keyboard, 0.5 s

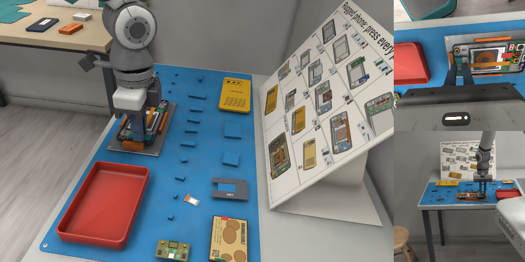R -99 369 435, -1 100 -1, 12 1 99, 13. Camera 407, 3 64 77, 100 -5 0

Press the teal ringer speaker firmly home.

> z15
